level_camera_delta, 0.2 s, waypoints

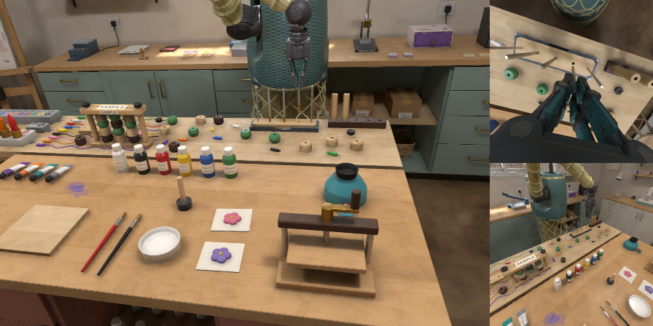R 159 435 1276, 0 100 0, 98 0 -20, 7. Base. Camera 1467, -4 51 86, 100 7 0

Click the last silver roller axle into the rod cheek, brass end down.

R501511501500500500493 B500500500
